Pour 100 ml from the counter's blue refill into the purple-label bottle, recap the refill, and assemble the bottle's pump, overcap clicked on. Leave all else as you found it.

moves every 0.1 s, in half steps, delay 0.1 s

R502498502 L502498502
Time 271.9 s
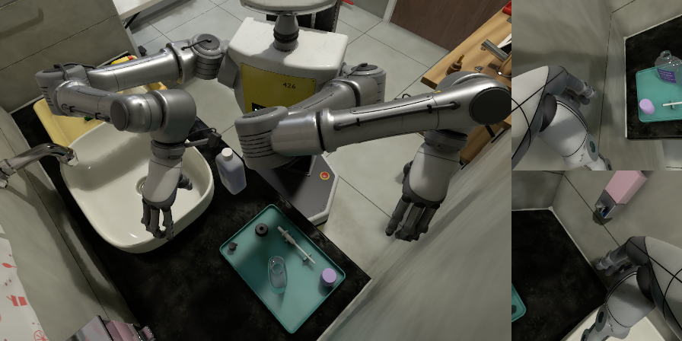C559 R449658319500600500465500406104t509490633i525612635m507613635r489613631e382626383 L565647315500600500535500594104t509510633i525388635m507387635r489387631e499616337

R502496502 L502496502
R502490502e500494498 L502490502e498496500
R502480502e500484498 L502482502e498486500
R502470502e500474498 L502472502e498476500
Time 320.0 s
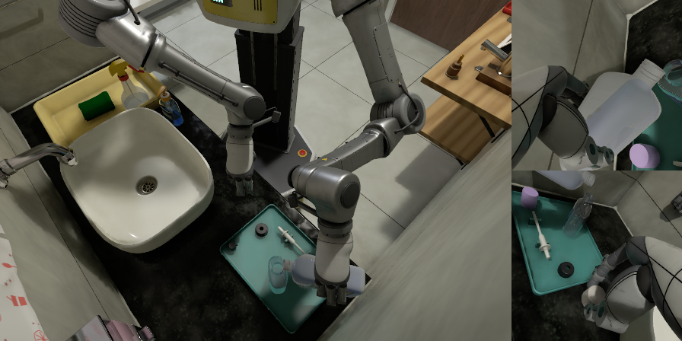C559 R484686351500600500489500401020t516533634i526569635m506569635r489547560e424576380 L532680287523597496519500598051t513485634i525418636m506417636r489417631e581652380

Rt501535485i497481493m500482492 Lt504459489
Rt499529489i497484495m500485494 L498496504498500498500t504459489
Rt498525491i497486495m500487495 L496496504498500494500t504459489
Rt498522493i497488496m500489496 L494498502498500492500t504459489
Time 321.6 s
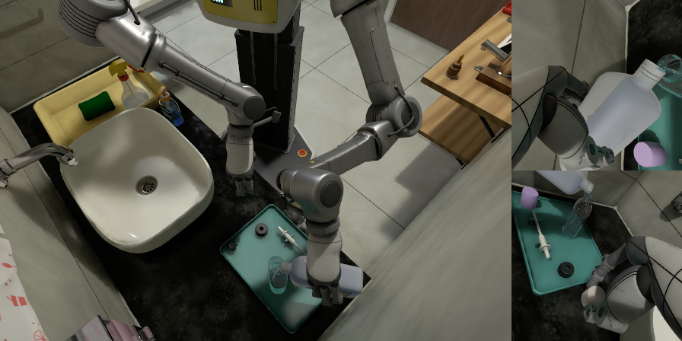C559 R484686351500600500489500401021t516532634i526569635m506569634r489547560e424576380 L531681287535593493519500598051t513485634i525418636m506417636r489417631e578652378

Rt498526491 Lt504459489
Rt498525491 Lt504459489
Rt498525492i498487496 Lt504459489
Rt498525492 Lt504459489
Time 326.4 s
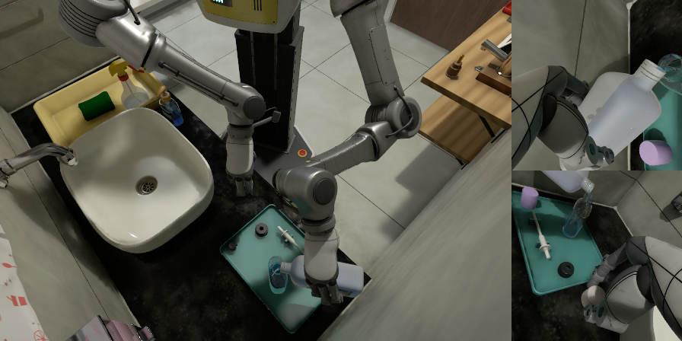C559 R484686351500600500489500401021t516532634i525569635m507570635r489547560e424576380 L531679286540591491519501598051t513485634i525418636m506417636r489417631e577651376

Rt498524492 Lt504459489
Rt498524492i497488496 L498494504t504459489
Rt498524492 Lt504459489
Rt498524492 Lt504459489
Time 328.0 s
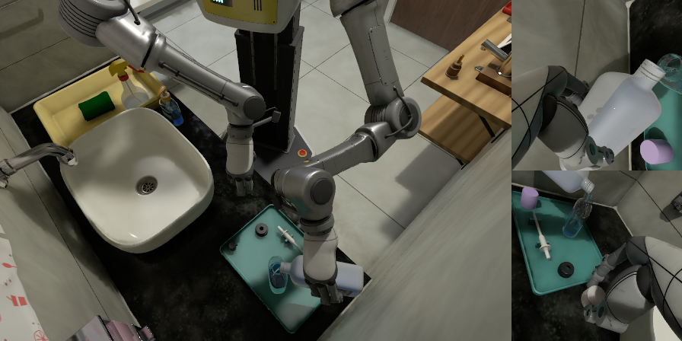C559 R484686351500600500489500401021t516532634i526569635m507570635r489547560e424576380 L531679287542590492519500598051t513485634i525418636m506417636r489417631e576651376

Rt498524492 Lt504459489
Rt498524492 Lt504459489
Rt498524492 L500494504498500498500t504459489
Rt498524492 Lt504459489
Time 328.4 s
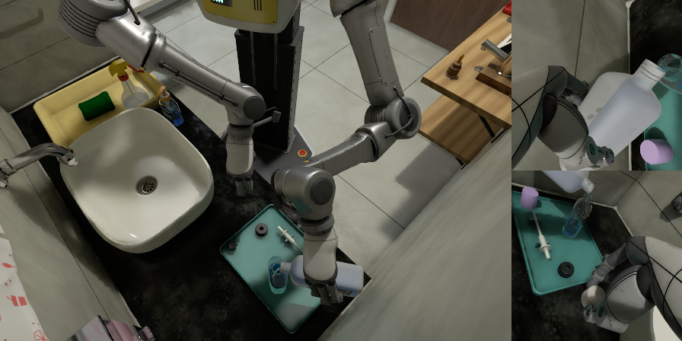C559 R484686351500600500489500401021t516532634i526569635m507570635r489547560e424576380 L531679287542590492519500598051t513485634i525418636m506417636r489417631e576651376

Rt498524492 Lt504459489
Rt498524492 L498494502t504459489
Rt498524492 Lt504459489
Rt498524492 L498494502500500498500t504459489
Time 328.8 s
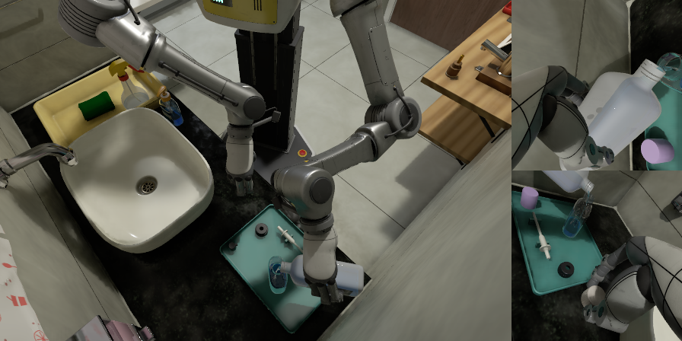C559 R484686351500600500489500401021t516532634i526569635m507570635r489547560e424576380 L531679287543590491519501598051t513485634i525418636m506417636r489417631e576651376

Rt498524492 Lt504459489
Rt498524492 L498494504t504459489
Rt498524492 Lt504459489
Rt498524492 Lt504459489
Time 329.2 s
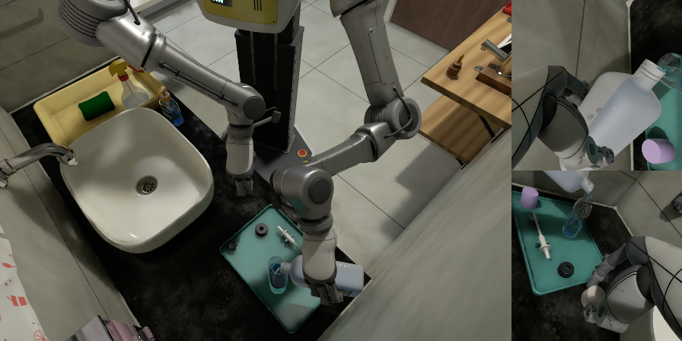C559 R484686351500600500489500401021t516532634i526569635m507570635r489547560e424576380 L531678287544590491519500598051t513485634i525418636m506417636r489417631e576651376

Rt498524492 Lt504459489
Rt498524492 Lt504459489
Rt498524492 Lt504459489
Rt498524492 Lt504459489
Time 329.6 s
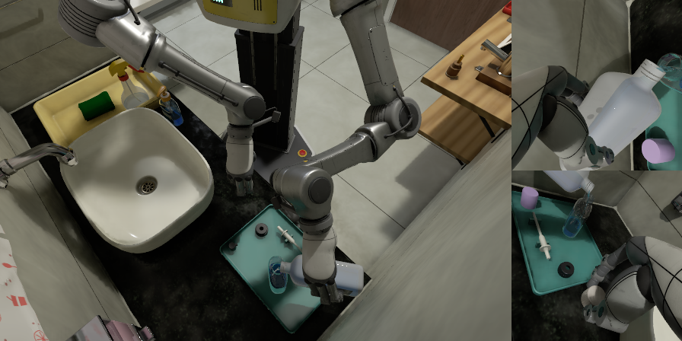C559 R484686351500600500489500401021t516532634i526569635m507570635r489547560e424576380 L531678287544590491519500598051t513485634i525418636m506417636r489417631e576651376

Rt498524492 Lt504459489
Rt498524492 Lt504459489
Rt498524492 Lt504459489
Rt498524492 Lt504459489
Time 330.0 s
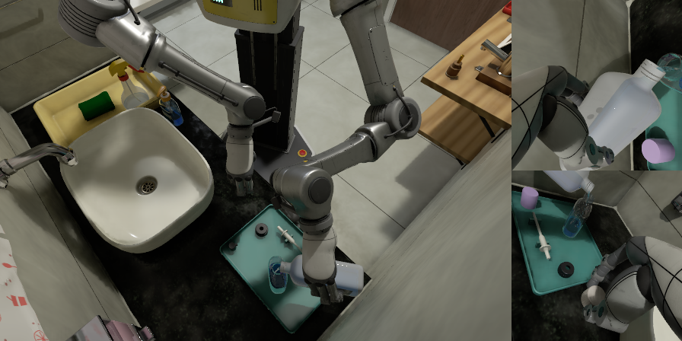C559 R484686351500600500489500401021t516532634i526569635m507570635r489547560e424576380 L531678287544590491519500598051t513485634i525418636m506417636r489417631e576651376

Rt498524492 L498494502498500498500t504459489
Rt498524492 Lt504459489
Rt498524492 Lt504459489
Rt498524492 Lt504459489
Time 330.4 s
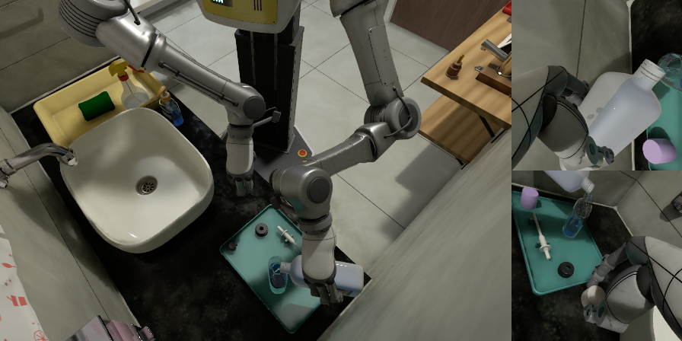C559 R484686351500600500489500401021t516532634i526569635m507570635r489547560e424576380 L531678286544589491519501598051t513485634i525418636m506417636r489417631e576651375

Rt498524492 Lt504459489
Rt498524492 L498494504500500498500t504459489
Rt498524492 Lt504459489
Rt498524492 Lt504459489
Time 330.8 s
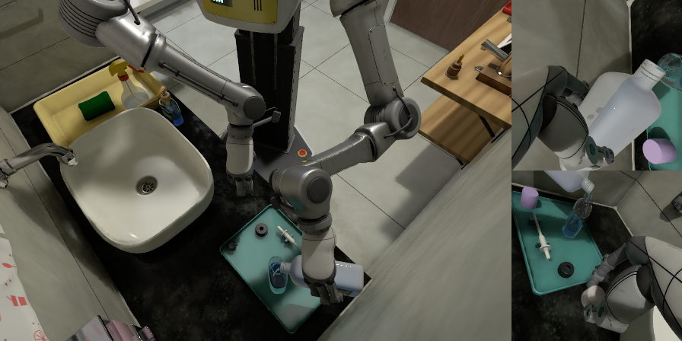C559 R484686351500600500489500401021t516532634i526569635m507570635r489547560e424576380 L531678287545589491519501598051t513485634i525418636m506417636r489417631e576651375

Rt498524492 Lt504459489
Rt498524492 Lt504459489
Rt498524492 L498494504500500498500t504459489
Rt498524492 Lt504459489
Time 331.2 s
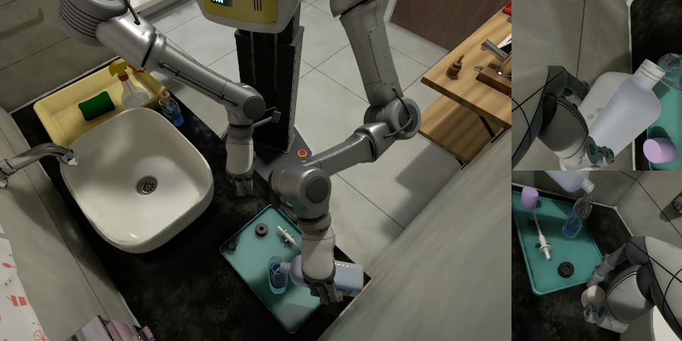C559 R484686351500600500489500401021t516532634i526569635m507570635r489547560e424576380 L531678287545589491519500598051t513485634i525418636m506417636r489417631e576651375

Rt498524492 Lt504459489
Rt498524492 Lt504459489
Rt498524492 L500496502t504459489
Rt498524491 Lt504459489
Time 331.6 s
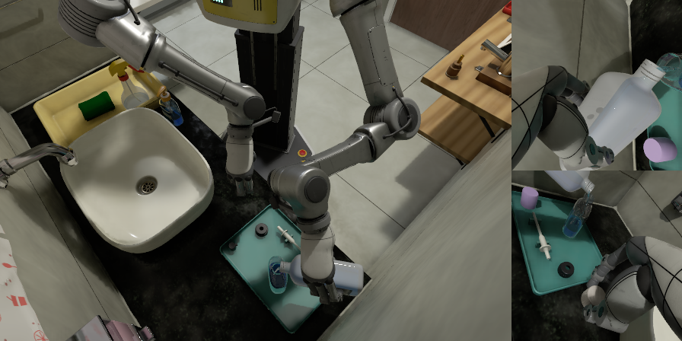C559 R484686351500600500489500401021t516532634i526569635m507570635r489547560e424576380 L531678287546588491519500598051t513485634i525418636m506417636r489417631e575651375

Rt498524491 Lt504459489
Rt498524492 Lt504459489
Rt498525491i498487496 Lt504459489
Rt498526490m499488495 Lt504459489
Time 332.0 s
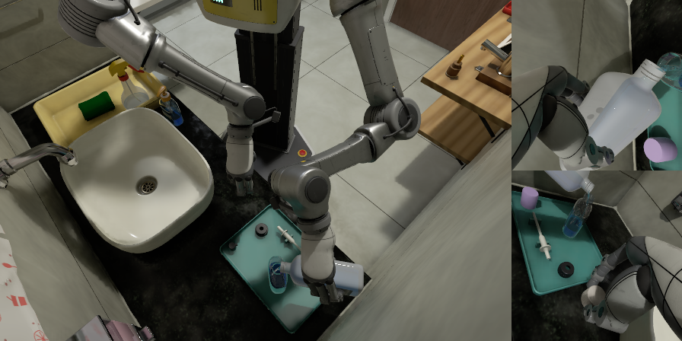C559 R484686351500600500489500401021t516532634i526569635m507570635r489547560e424576380 L531678287546588491519500598051t513485634i525418636m506417636r489417631e576651375

Rt498526490 L498494504t504459489
Rt498525491 Lt504459489
Rt498525491 L498494502498500498500t504459489
Rt498525491 Lt504459489
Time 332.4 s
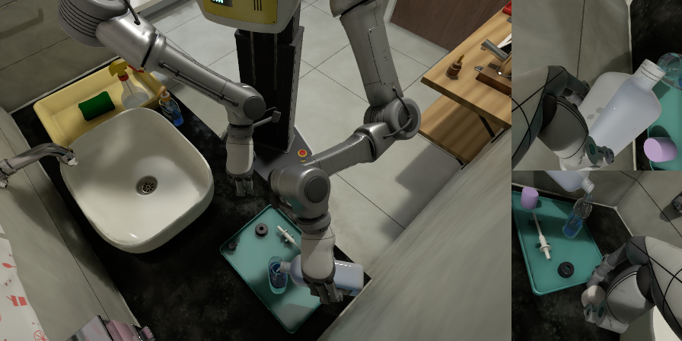C559 R484686351500600500489500401021t516533634i526570635m506570635r489547560e424576380 L531678287546588491519500598051t513485634i525418636m506417636r489417631e575651375

Rt498524491 Lt504459489
Rt498524491 L498496504t504459489
Rt498524492m500489496 Lt504459489
Rt498524492 Lt504459489
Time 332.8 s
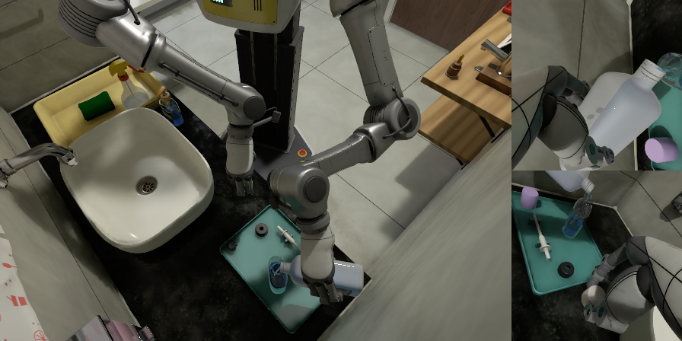C559 R484686351500600500489500401021t516533634i526570635m506570635r489547560e424576380 L531678287547588490519501598051t513485634i525418636m506417636r489417631e575651375

Rt498524492 Lt504459489
Rt498524492 Lt504459489
Rt498524492 Lt504459489
Rt497523492i498488496 Lt504459489
